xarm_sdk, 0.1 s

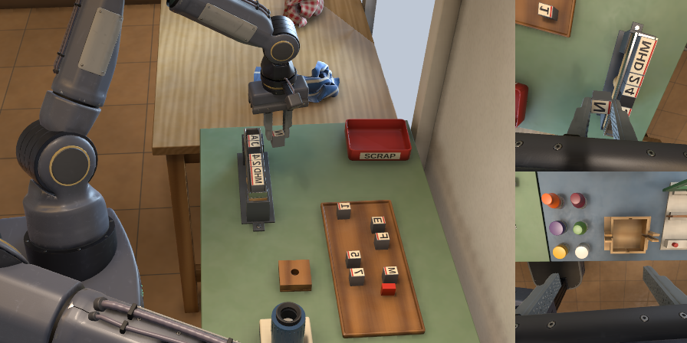R 346 -459 1127, 0 0 -100, 0 -100 0, 110. L 469 369 932, 0 0 -100, -100 -8 0, 25. Base. Camera 271 -749 1912, 10 71 -69, 99 -14 0
right.set_servo_cartesian([346.4, -459.5, 1127.4, -179.9, 0.2, 0.0])
right.set_gripper_position(850)
left.set_servo_cartesian([469.5, 368.5, 932.0, -179.8, -0.2, -85.5])
left.set_gripper_position(194)
base.move(0.0, 0.0, 0.0)

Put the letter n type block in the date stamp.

right.set_servo_cartesian([346.4, -459.2, 1127.5, -180.0, 0.2, 0.0])
left.set_servo_cartesian([443.5, 414.8, 927.3, -179.9, -0.2, -92.0])
left.set_gripper_position(155)
